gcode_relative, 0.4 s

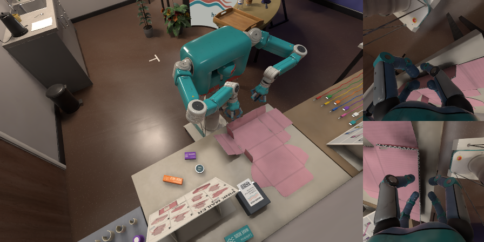R 352 -95 93, 30 -1 -95, -65 73 -21, 41, tips 0 -31 122, 23 0 121, 0 23 122, -23 0 122. L 319 129 68, 0 -31 -95, 3 95 -31, 6, tips 0 0 123, 19 0 91, 0 -19 91, -19 0 91. Base. Camera 799 -632 1035, -53 21 -82, 51 85 -11

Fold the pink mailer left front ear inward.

T1 G91 G1 X11.4 Y3.0 Z-24.0 A-0.1 B-0.3 C-0.8 S30.9
T1 M100 (thumb) 0.0 -1.4 3.1
T1 M100 (index) 7.6 0.0 5.6
T1 M100 (middle) 0.0 7.2 5.6
T1 M100 (ring) -6.7 0.0 5.6
T2 G91 G1 X0.0 Y0.0 Z0.0 A0.0 B0.0 C0.0 S6.4
